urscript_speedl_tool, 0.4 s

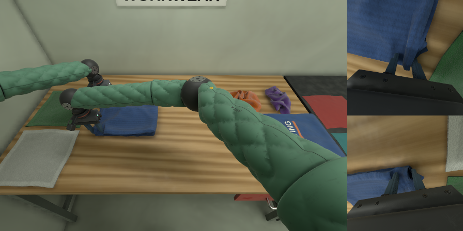R -373 675 496, 14 99 0, -99 14 -1, 34. L -375 672 710, 14 99 0, -99 14 -1, 35. Base. Head 0 48. Camera 1504, 0 75 66, 100 -1 0

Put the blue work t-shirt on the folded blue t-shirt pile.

speedl(in_tool([-0.003, 0.008, 0.009, 0.06, 0.00, 0.00]), a=5) # right
rq_move(164) # right
speedl(in_tool([0.003, 0.010, 0.006, 0.06, 0.00, 0.00]), a=5) # left
rq_move(163) # left
set_base([0.000, 0.000, 0.000])
set_head([0.00, 0.00])
